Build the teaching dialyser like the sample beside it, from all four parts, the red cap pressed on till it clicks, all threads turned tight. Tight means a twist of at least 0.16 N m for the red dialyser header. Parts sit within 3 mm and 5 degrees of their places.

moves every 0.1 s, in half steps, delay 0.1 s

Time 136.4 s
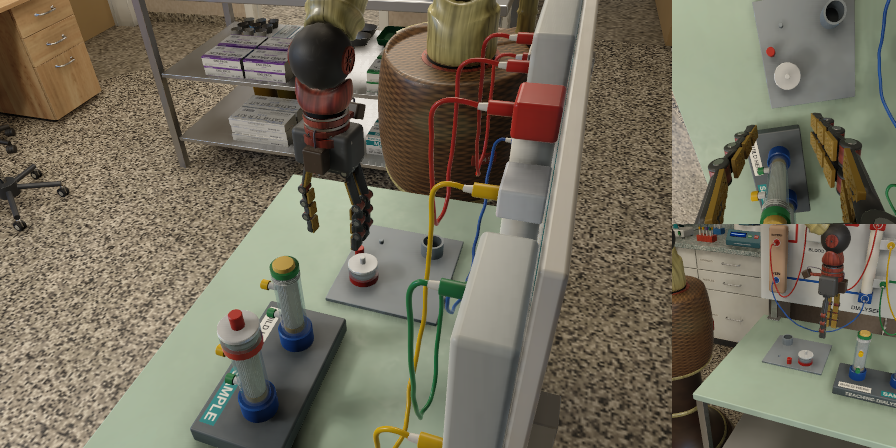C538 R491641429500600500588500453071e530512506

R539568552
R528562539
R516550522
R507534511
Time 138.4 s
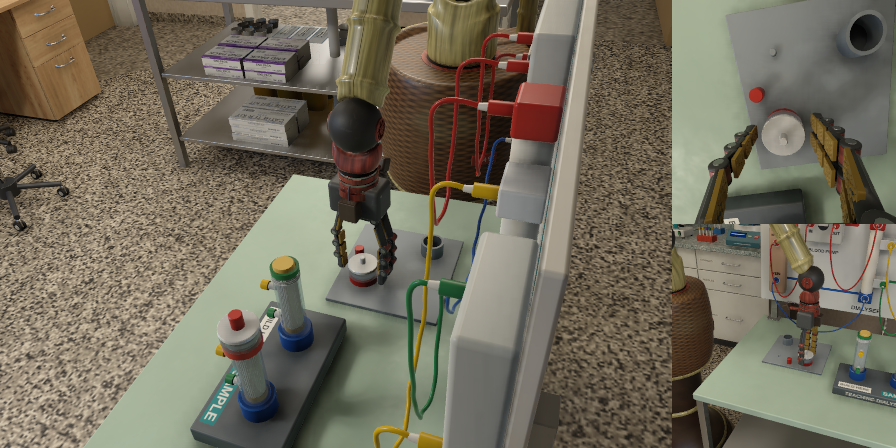C538 R499672441500600500588500453071e529522500

hold
hold
hold
hold
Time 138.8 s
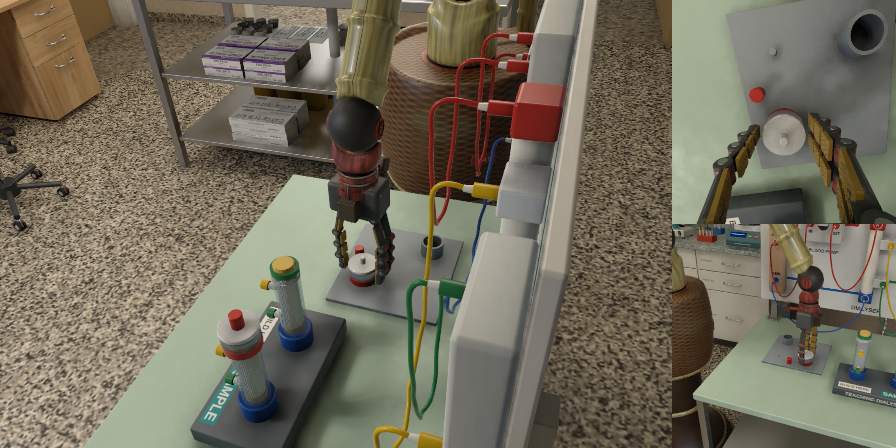C538 R499672441500600500588500453061e529522501

hold
hold
hold
hold
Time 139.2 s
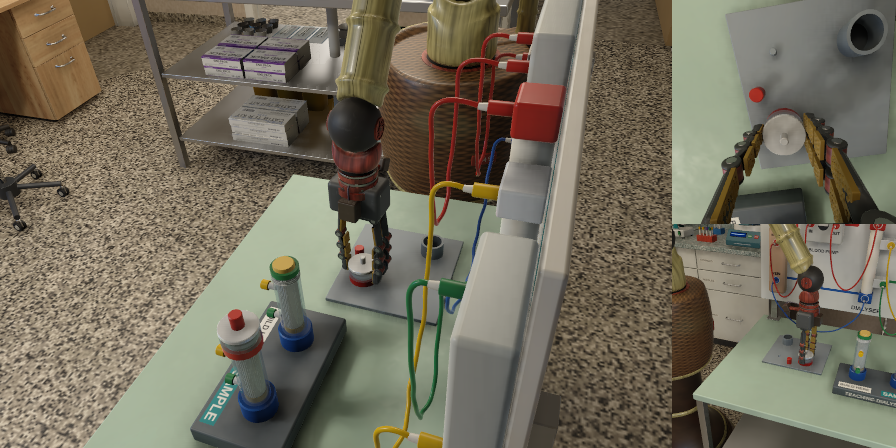C538 R499672441500600500588500453052e529522501

R502496502500500500490
hold
hold
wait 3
R500462502
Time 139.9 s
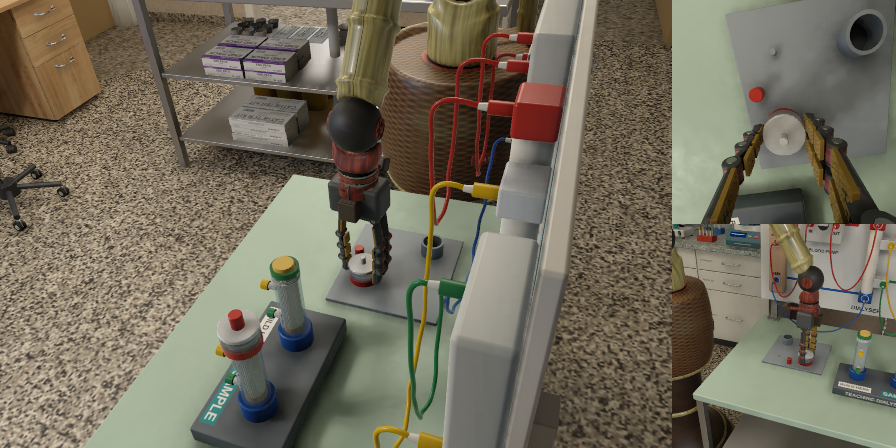C538 R499672441500600500588500453052e529522501

R498428500
R493394491
R488390485
R479386470
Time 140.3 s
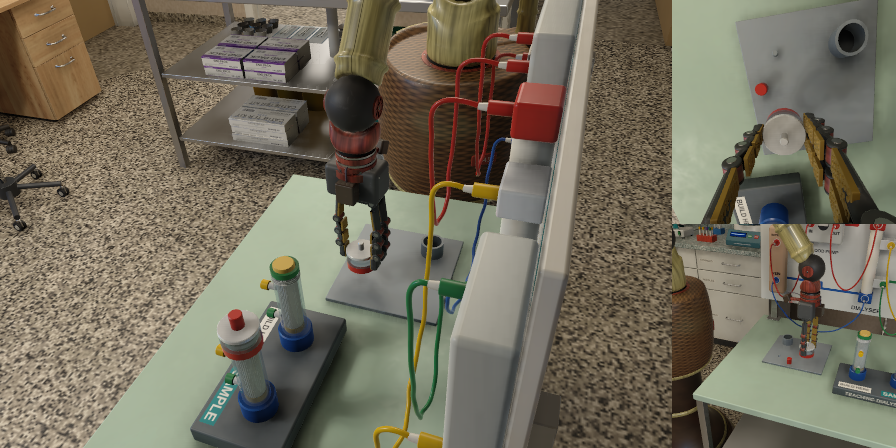C538 R499661440500600499588500453052e531515505

R470392461
R463400449
R458406444
R454414438
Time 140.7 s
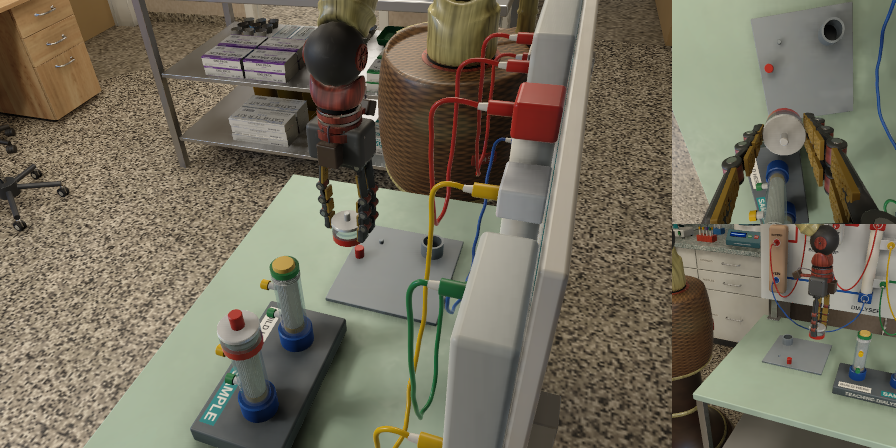C538 R494642434500600500588500453052e532509509

R451420433
R446430427
R444442421
R444460423
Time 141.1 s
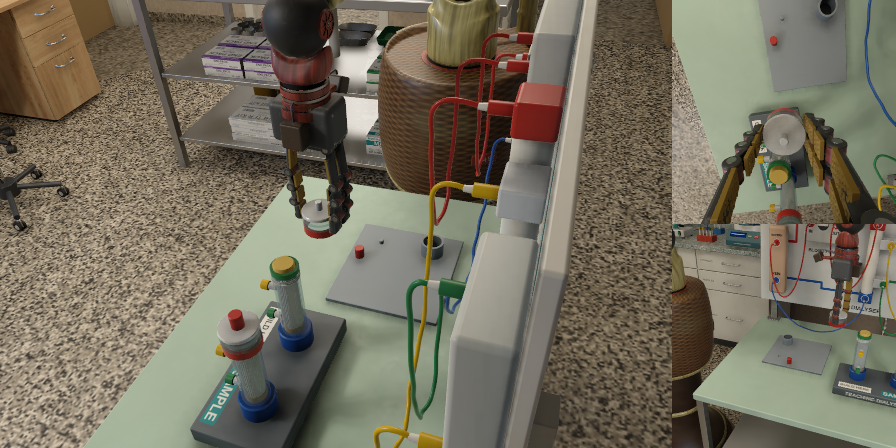C538 R483624418501600500588500453052e528513503

R451482431
R465508451
R479528470498502502500
R491532489
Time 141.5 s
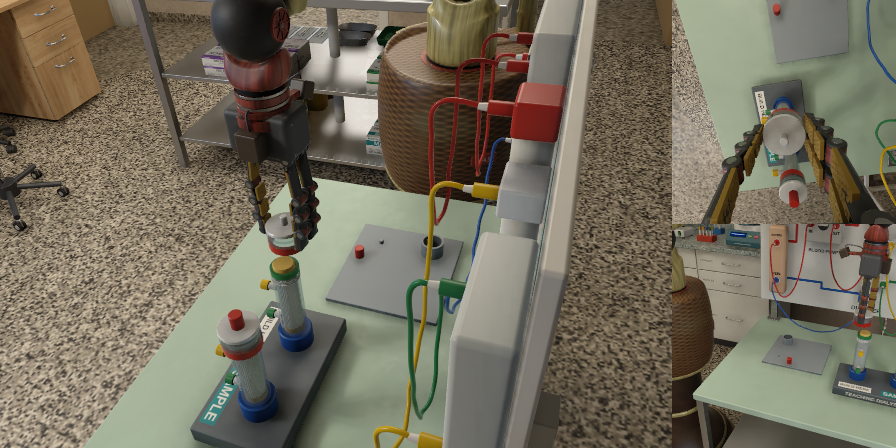C538 R472620404501600501588500453052e521525494

R500522500
R502510504
hold
hold
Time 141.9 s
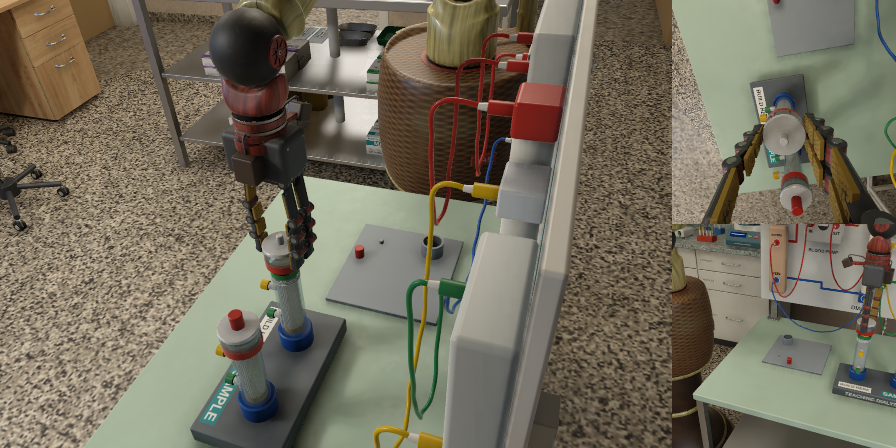C538 R471626402500600500588500452052e520528492

hold
hold
R502498504
R502500504
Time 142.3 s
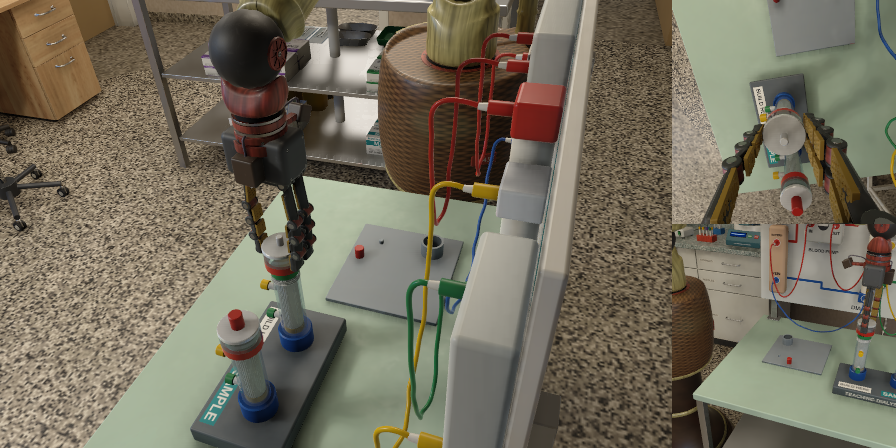C538 R471626402500600500588500452052e520528492

R502502504
R500502502
R500502502
R502504504
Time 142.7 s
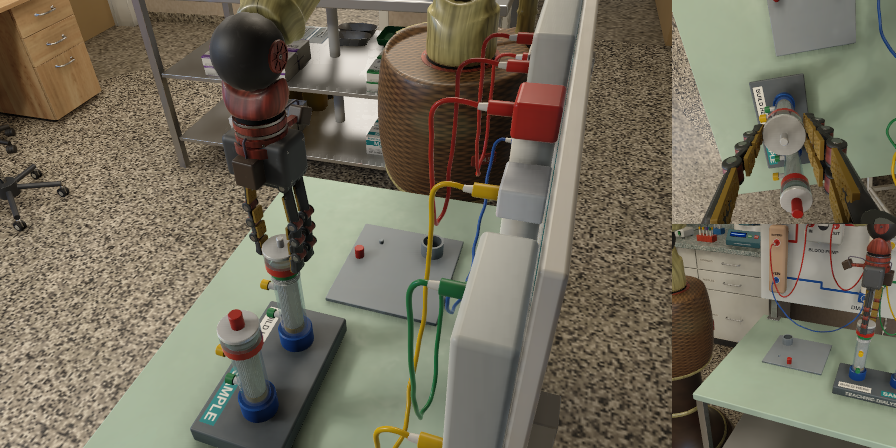C538 R471627402500600500588500452052e520529491

R503504506
R505504506
R503504506
R504506504
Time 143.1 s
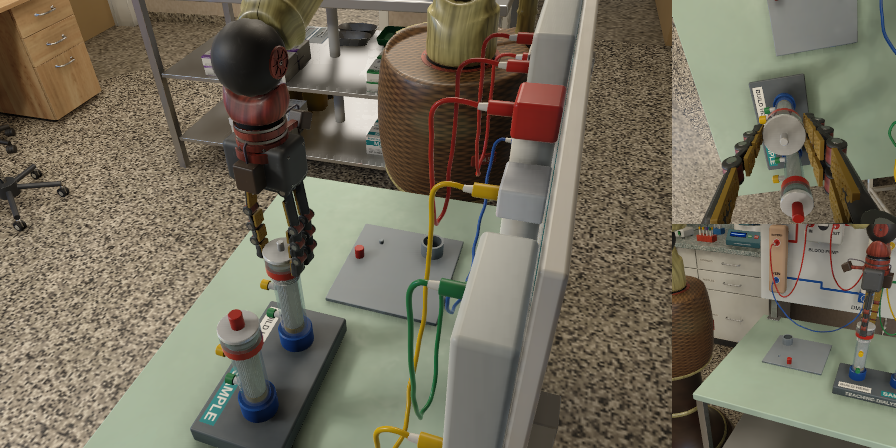C538 R471628402500600500588500452052e520529491

R502506504
R502506504
hold
hold
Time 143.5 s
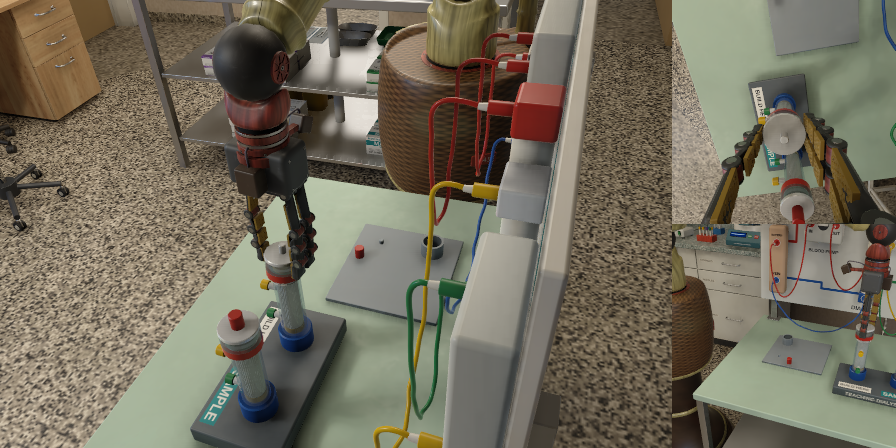C538 R471630402500600500588500452052e520530491

R502496504
hold
hold
hold
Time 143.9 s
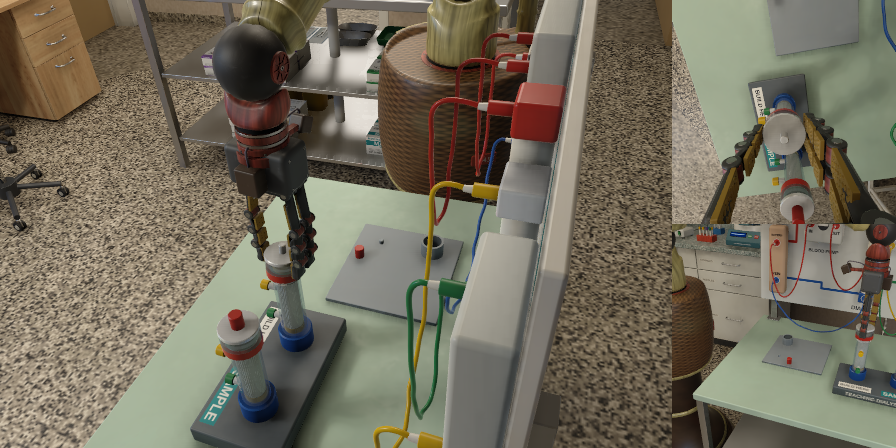C538 R471630402500600500588500452052e520530491

R502496504500500500510
hold
hold
hold
hold
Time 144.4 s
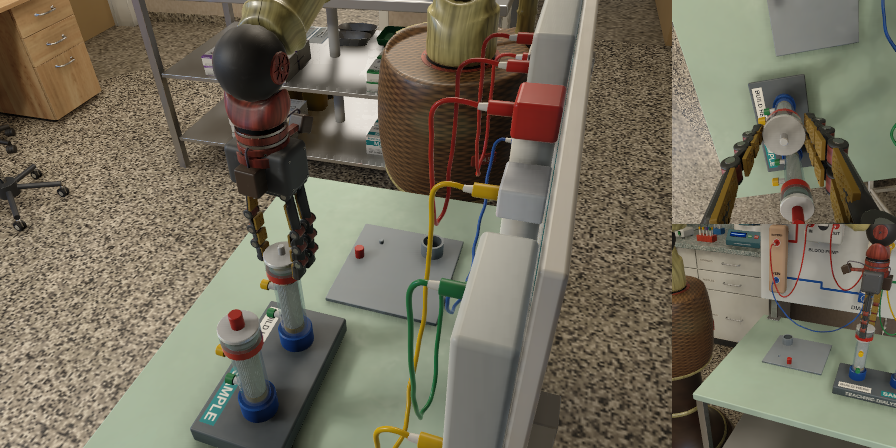C538 R471630402500600500588500452057e520530491

hold
hold
R502498502
R502500502500500500488
hold
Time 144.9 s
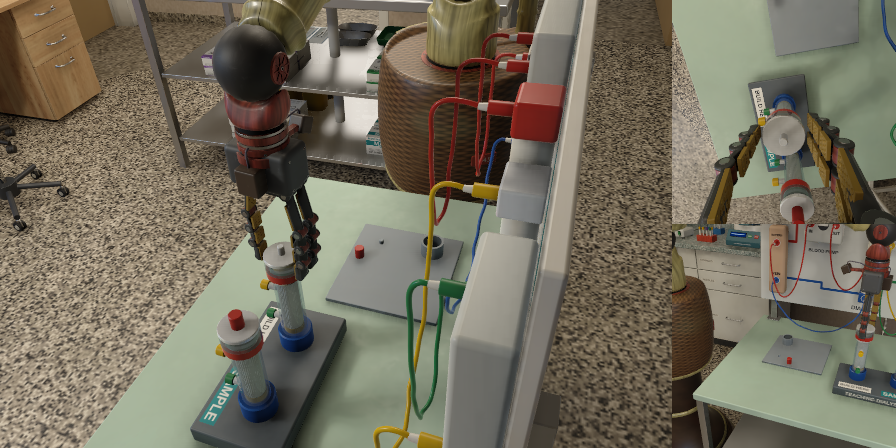C538 R471630402500600500588500452062e520530491

hold
hold
hold
hold
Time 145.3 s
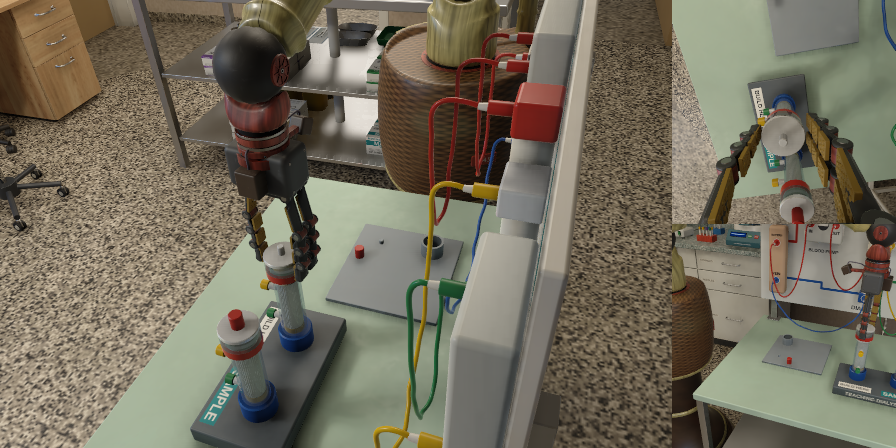C538 R471630402500600500588500452057e520530491

hold
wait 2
R502496502500500500496
hold
hold
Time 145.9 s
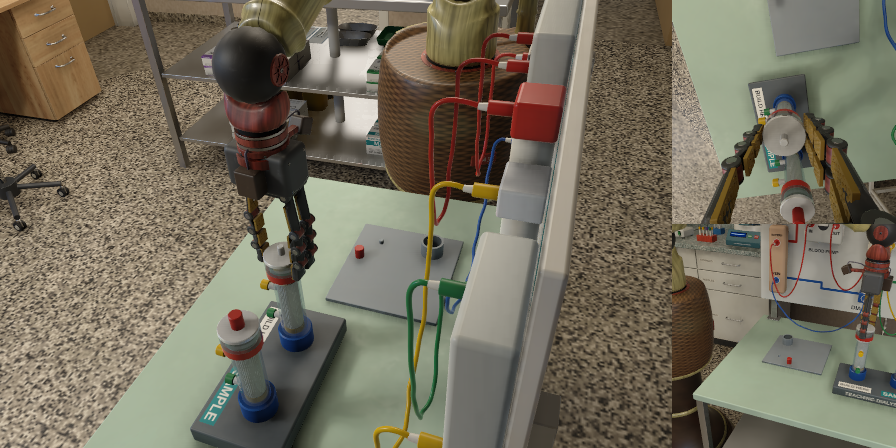C538 R471630402500600501588500452052e520530491

hold
hold
hold
R502496502498544500500
R502496502498592500500
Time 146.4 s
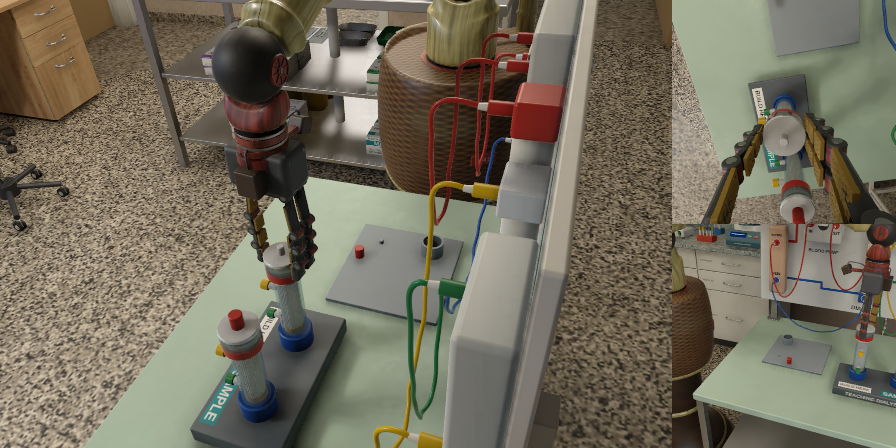C538 R471630402500600501588500452052e520530491

R502496502498618500500
R502496502498618500500
R502496502498618500500
R502496504498618500500
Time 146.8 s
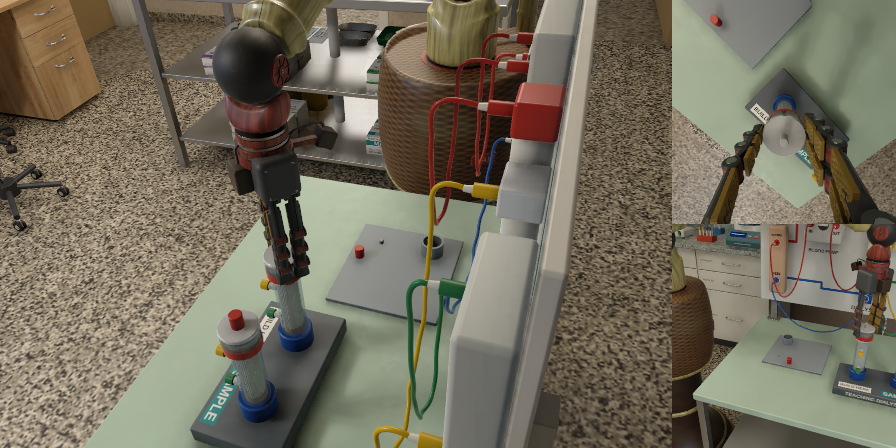C538 R471630402500600501535501406052e520531490

R502496504498618500500
R502496504498618500500
R500496504498618500500
R500496504498618500500
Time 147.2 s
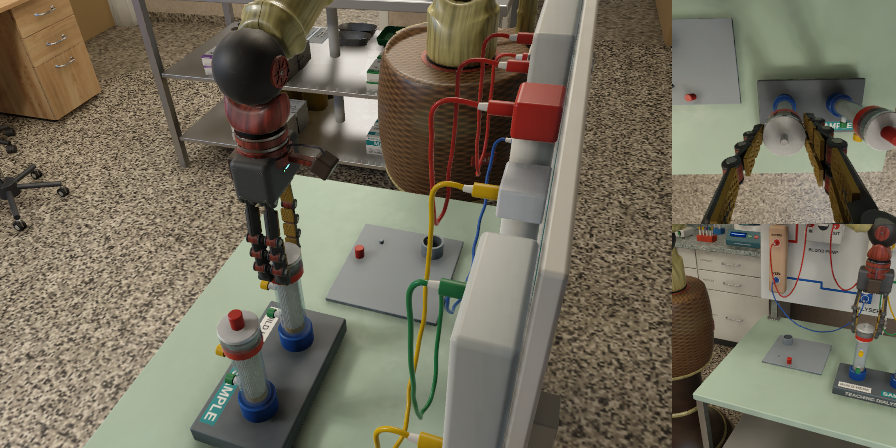C538 R471630402500600501455501411052e520531490

R503496506498618500500
R503496506498618502500
R503496506498620502500
R503496506498612502510
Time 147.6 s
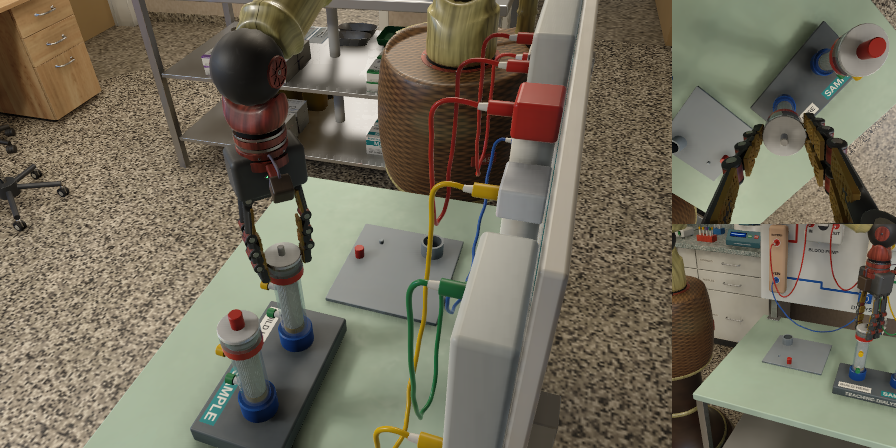C538 R471631402501600501407501462052e519531490

R503496506500572500500
R503496506500530500500
hold
hold
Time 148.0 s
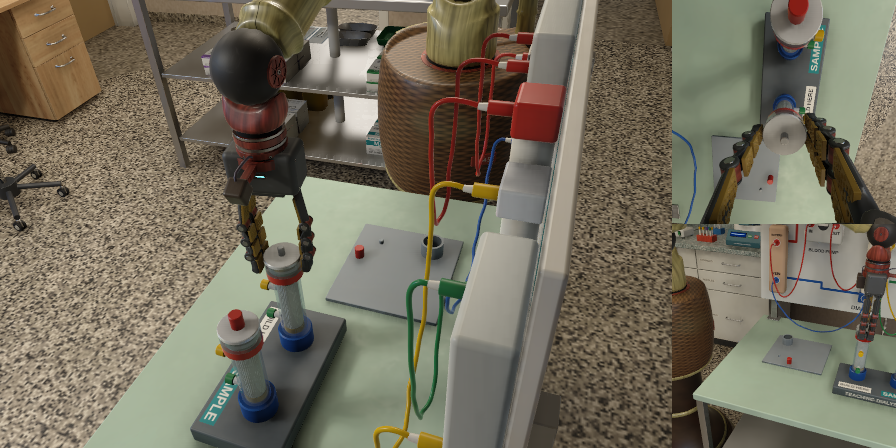C538 R471631402501600500403501525058e519531491

hold
R502496502500492502500
R502496504500454502500
R502494504500410500500
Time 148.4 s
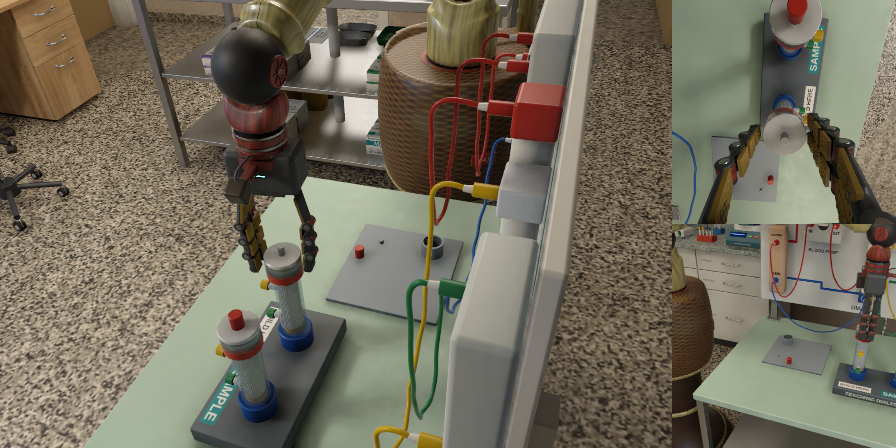C538 R471631402500600500403500524062e520531491

R502494504500386500500
R500494502500382500500
R502496504500382502500
R502496504500382502500
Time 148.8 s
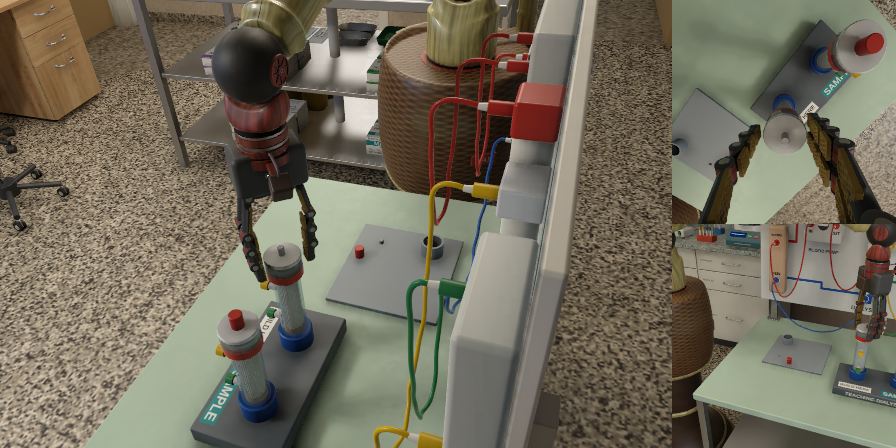C538 R471630402500600500406500465062e520530491

R502496504500382502500
R502494502500382500500
R502494504502382500500
R500496504502382502500
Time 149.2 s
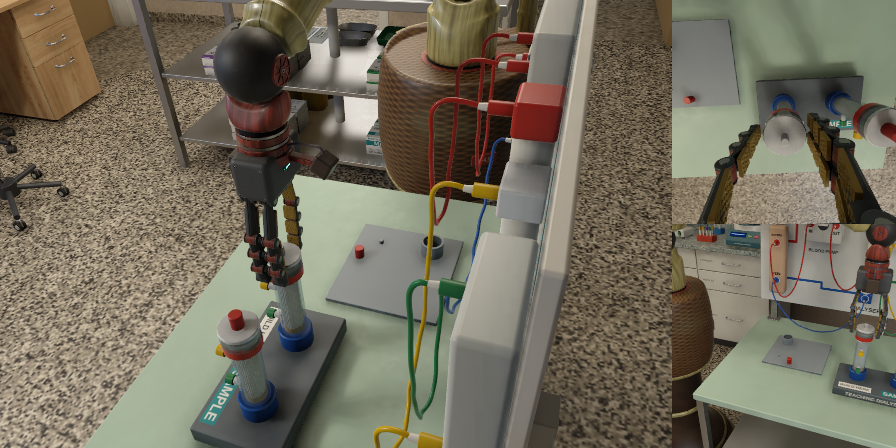C538 R471630402500600500472500404062e520530491

R500496504500382502500
R502496502500382500500
R502494504500382500500
R502496504500382502500
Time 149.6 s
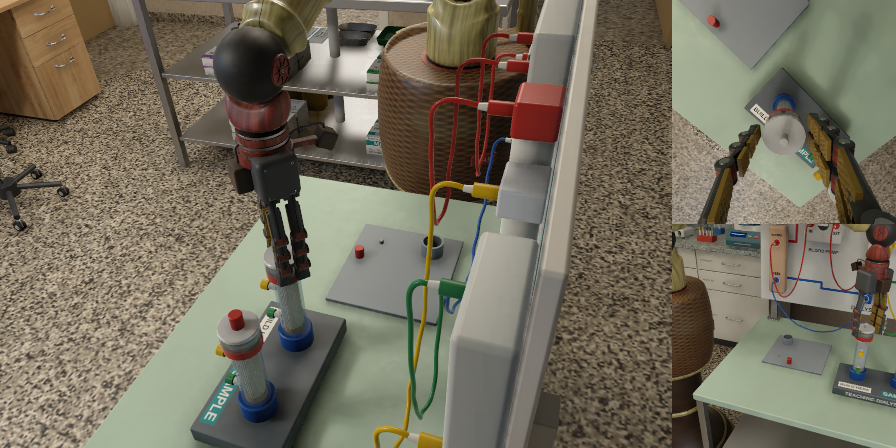C538 R471630402500600500552500414062e520530491

R502496504500382502500
R502496502502382502500
R502496502502382500500
R502496502500382500500
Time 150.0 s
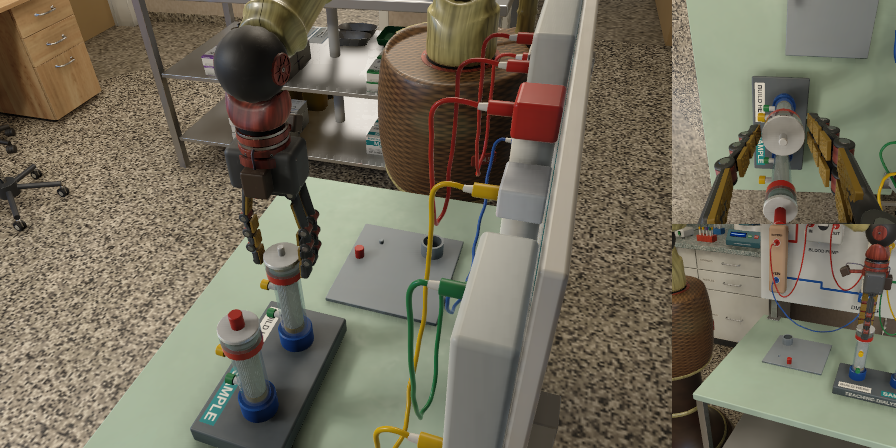C538 R471630402500600500598500480062e520530491

R500496504500382500500
R500496504500382502500
R502496504500382502500
R502496502500382500500
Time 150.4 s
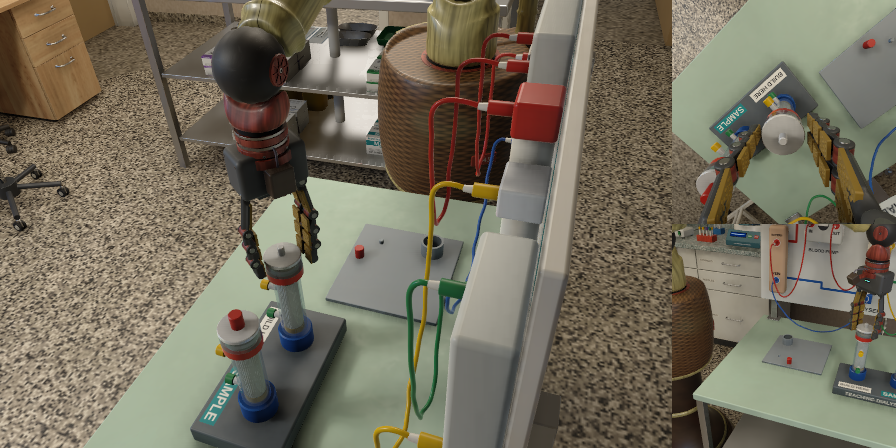C538 R471630402500600500581500559062e520530491

R502496504500382500500
R500496504500382502500
R502496504500382502500
R502494502500388500500
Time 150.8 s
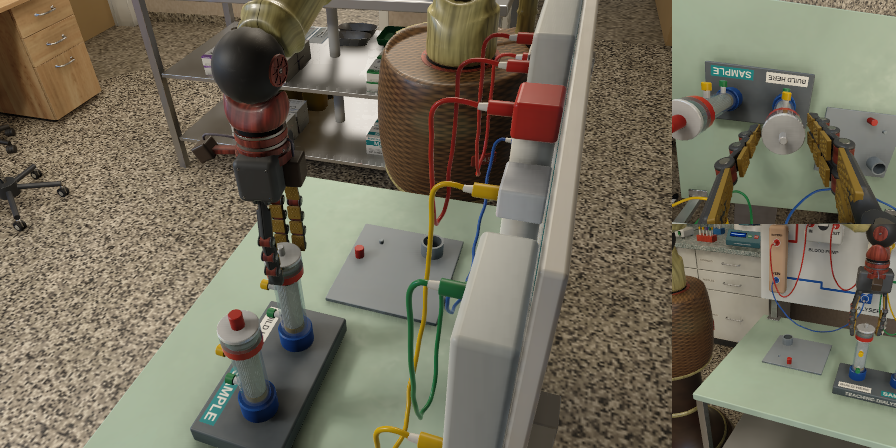C538 R471631402500600500512500599062e520530491

R502494502500428500500
R502496504500470500500
hold
R502496504500500500488
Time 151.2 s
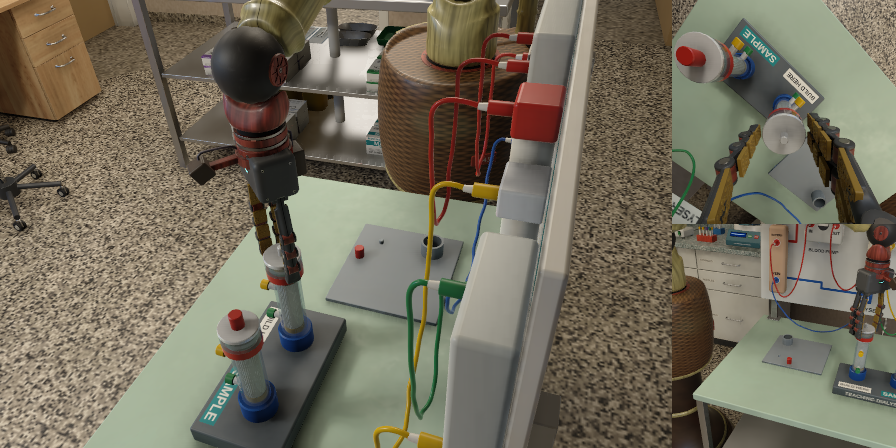C538 R471630402500600500459500591062e520530491

hold
hold
hold
hold
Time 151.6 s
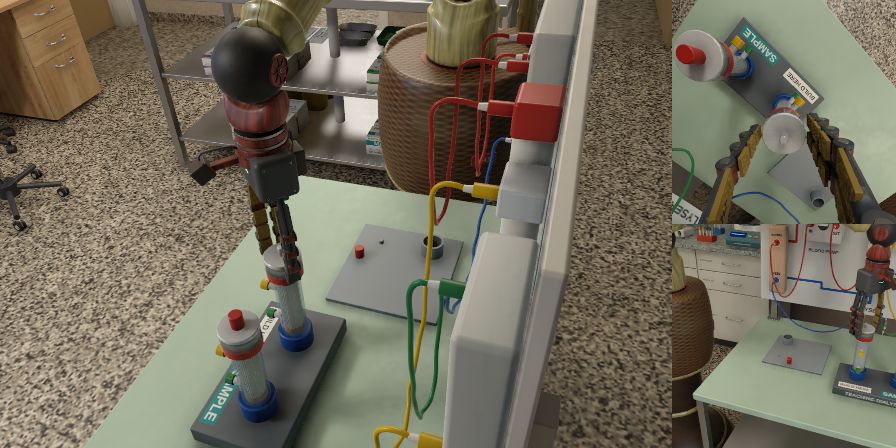C538 R471630402500600500459500591059e520531491

hold
R502496504500500500496
hold
hold
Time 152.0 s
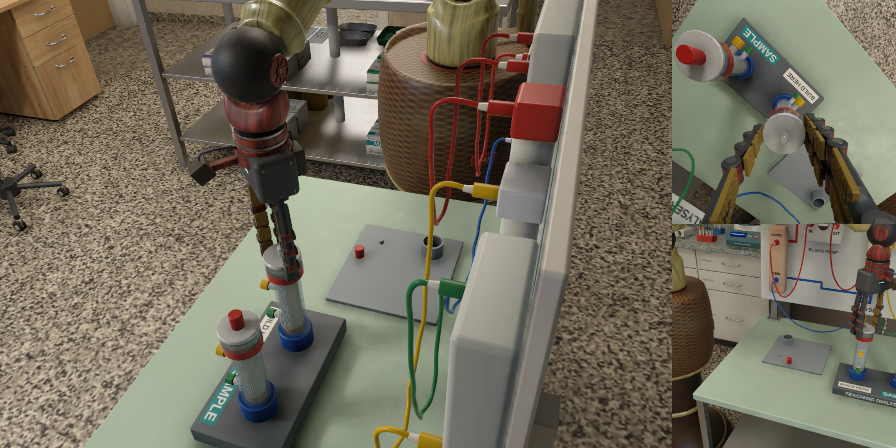C538 R471630402500600500459500591053e520530491

hold
R502496504498546500500
R502496504498592500500
R502496504498618500500
R502496504498618500500
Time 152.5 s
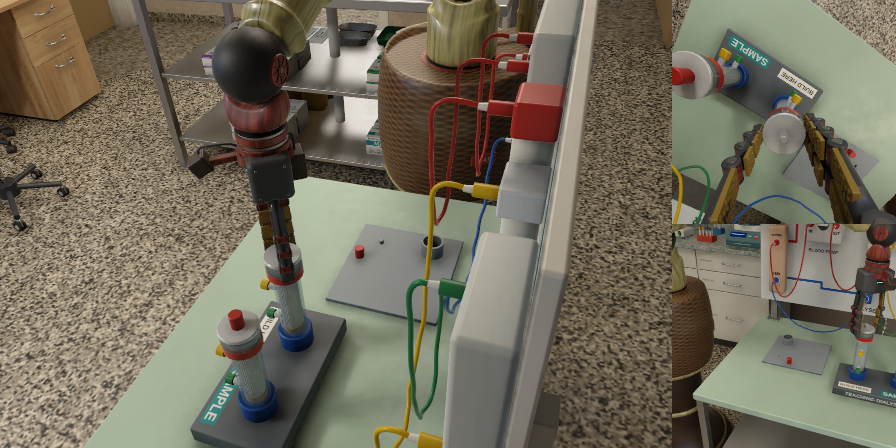C538 R471630402500600500488500599052e520530491

R502496504498618498500
R502496504498620498500
R503496506498620500500
R503496506498620500500
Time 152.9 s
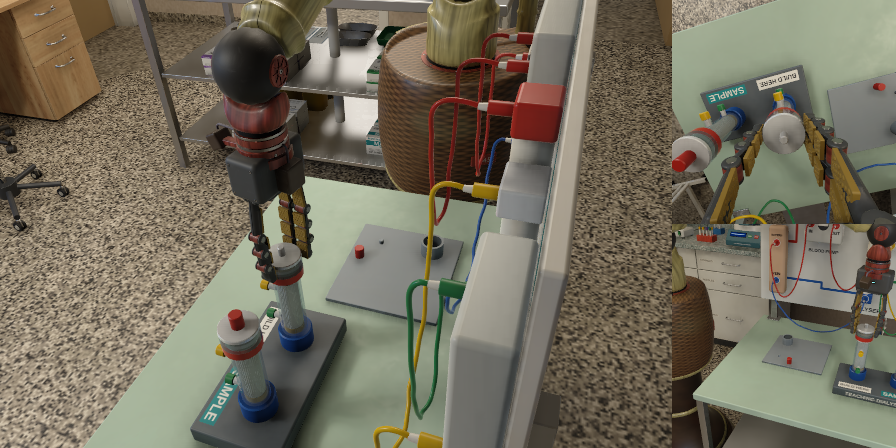C538 R471631402500600500565500576052e520530491

R503496506498618500500
R503496506498618500500
R503496506500618500500
R503496506500620500500
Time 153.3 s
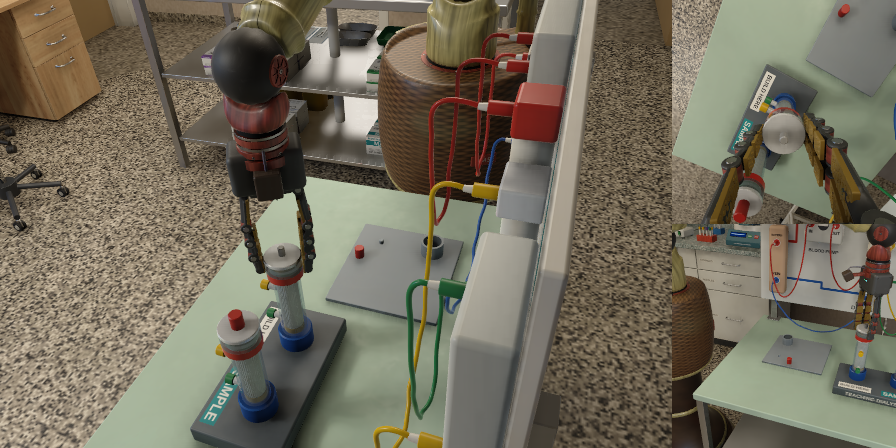C538 R471631402500600500600500503052e520530491

R505496506500620500500
R505496506500620500500
R505496506498618500500
R505496506498618500500
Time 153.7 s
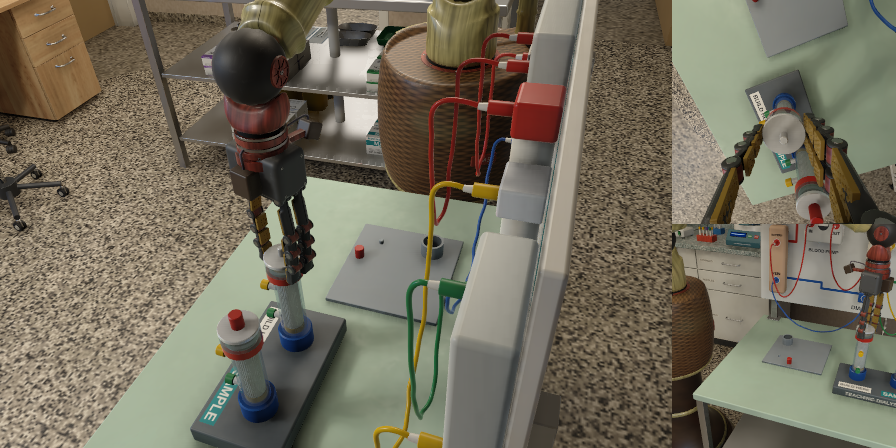C538 R471631402500600500570500428052e520530491

R505496506498618498500
R505496506498620498500
R504496504498620498500
R504496504498618498500
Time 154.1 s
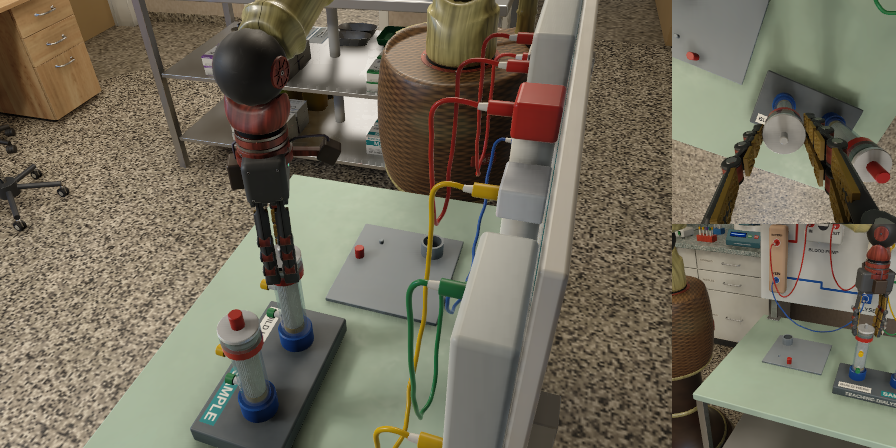C538 R471631402499600501494501400052e520530491

R504496504498618498500
R504496504498620500500
R504496504498620500500
R504496504498618500500
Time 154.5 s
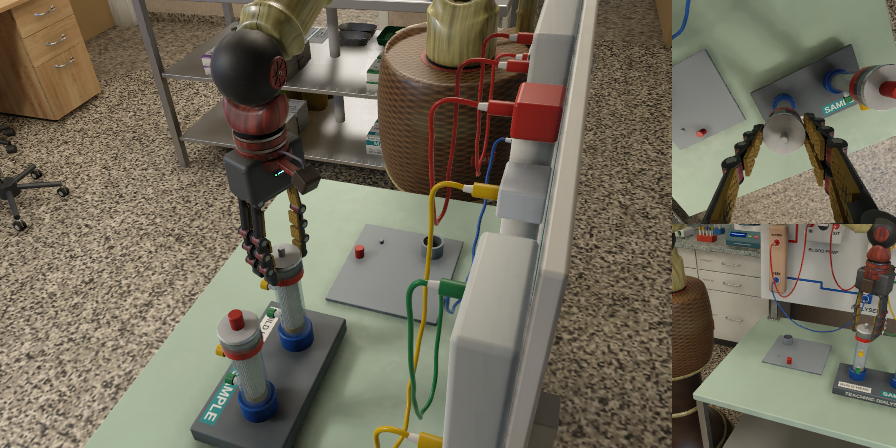C538 R471631402500600501422501437052e520531490

R504496504498618500500
R504496504498612500510
R504496504498574500500
hold
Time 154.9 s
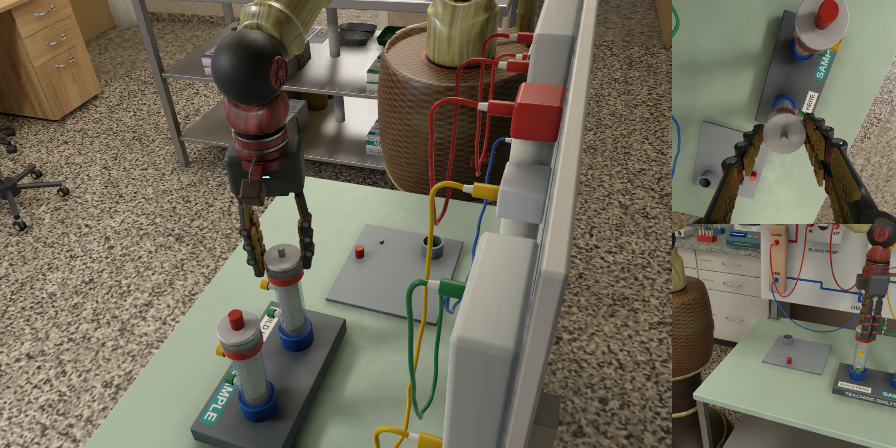C538 R471631402500600500401500513052e520531491

hold
R502496502500500500500
hold
R500496502500492500500
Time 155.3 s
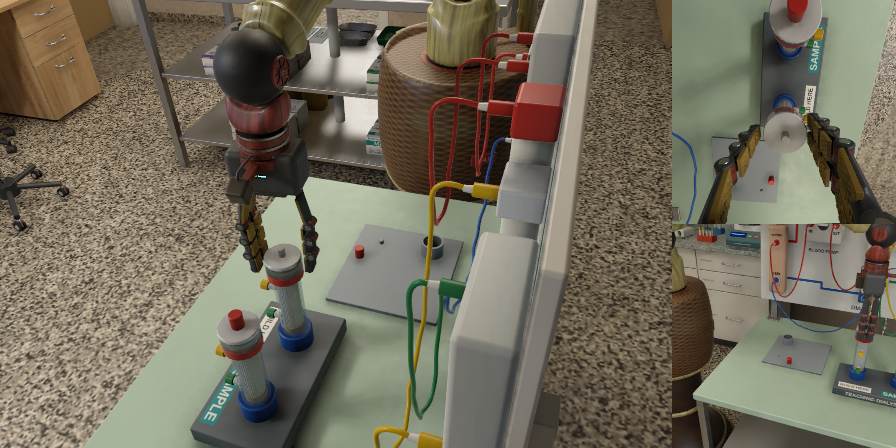C538 R471631402500600500403500526063e520530491

R500496502500454500500
R502494504500412502500
R502496504500388502500
R502496504500382500500
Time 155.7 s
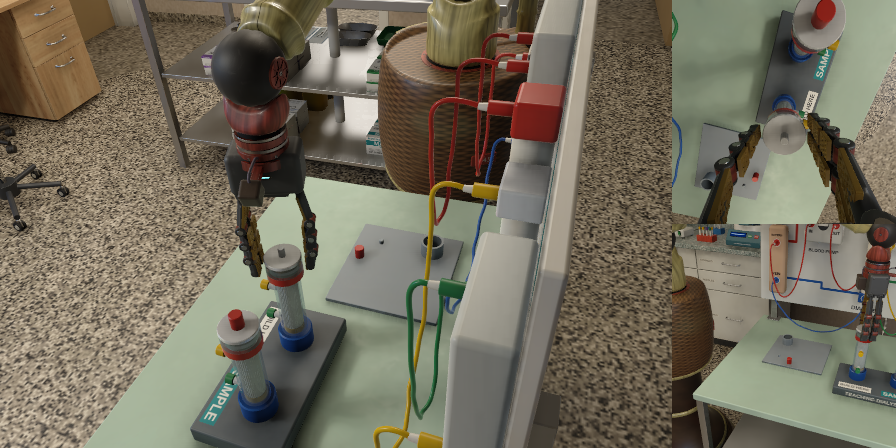C538 R471631402500600500400500496063e520531491

R502496504500382500500
R500496502500382500500
R502496504500382502500
R502496504500382502500
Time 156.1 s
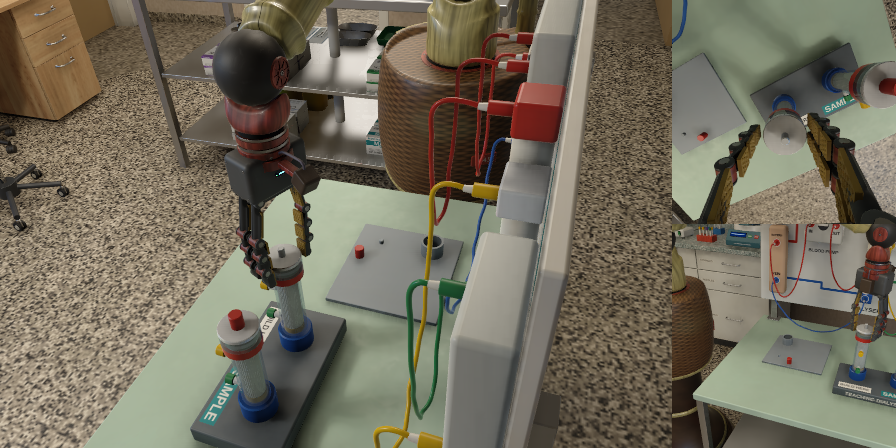C538 R471631402500600500435500424063e520531491

R502494504500382502500
R502494504502382500500
R502496504502382500500
R500498502500382500500
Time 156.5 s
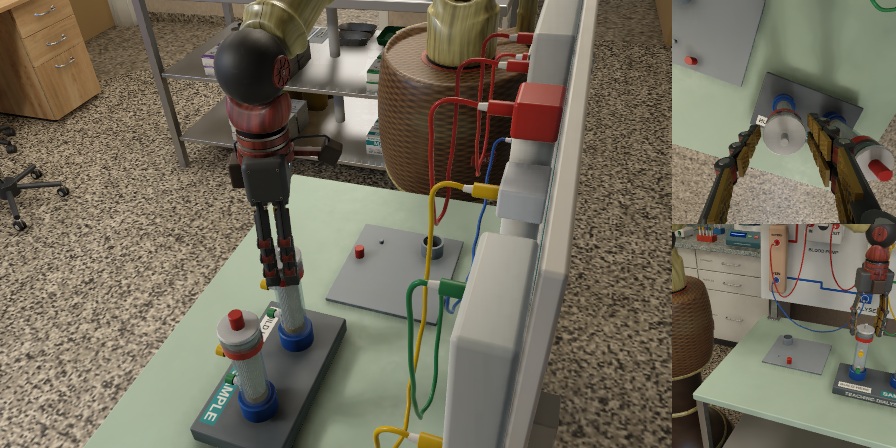C538 R471631402500600500512500401063e520530491

R500496502500382502500
R502494504500382502500
R502494504500382502500
R502496504500382500500
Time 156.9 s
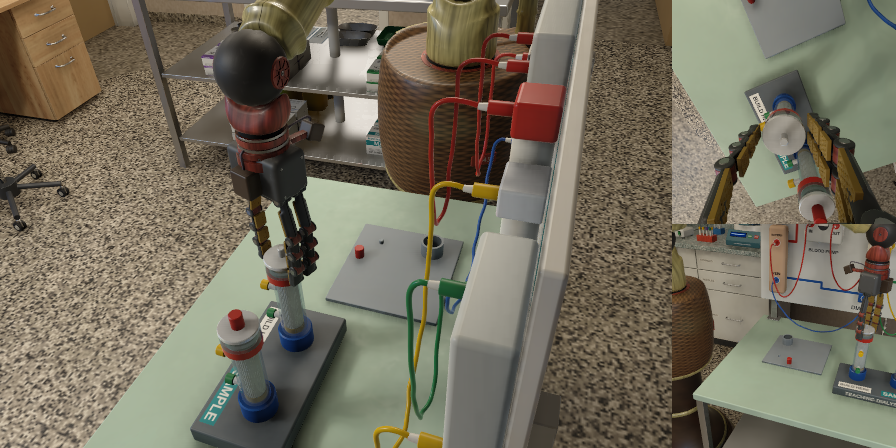C538 R471631402500600500581500441063e520530491

R502496502500382500500
R502496502500382502500
R500496502500382502500
R502496504500382502500
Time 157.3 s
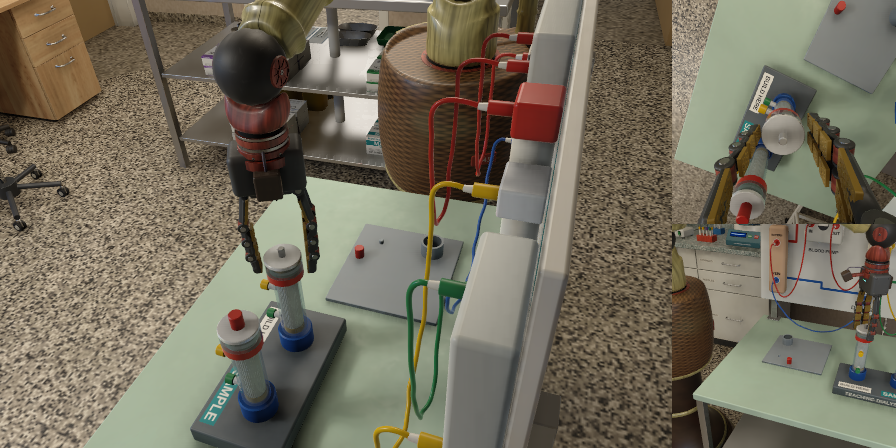C538 R471631402500600500598500520063e520530491

R502496504502382500500
R502496504500382502500
R502496504500382502500
R502496504500382502500
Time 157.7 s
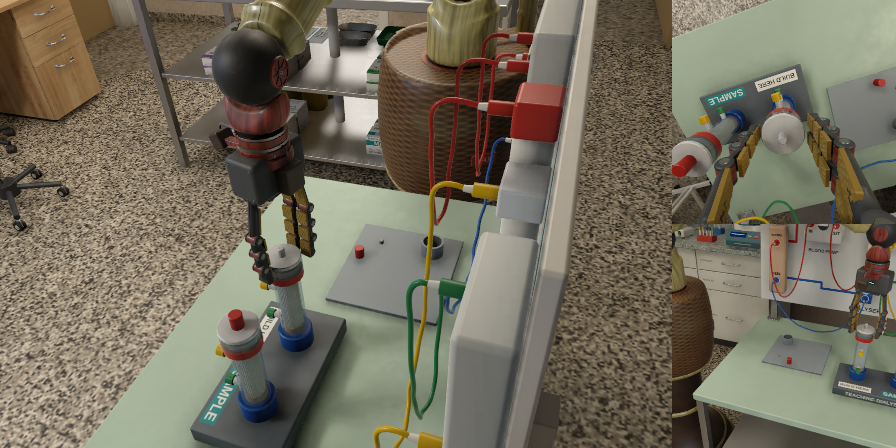C538 R471631402500600500552500586063e520531491

R502494504502382500500
R502496502500388500500
R500496502500428500500
R502496504500470500500
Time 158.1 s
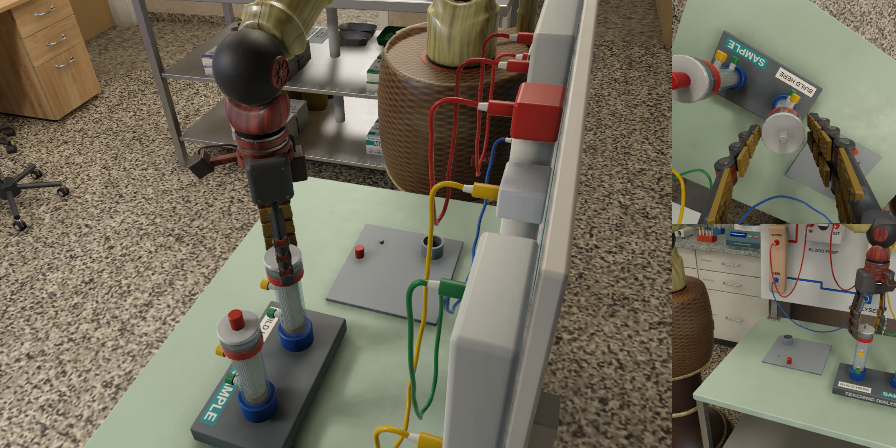C538 R471631402500600500473500596063e520531491

hold
R502496504498500500487
hold
hold
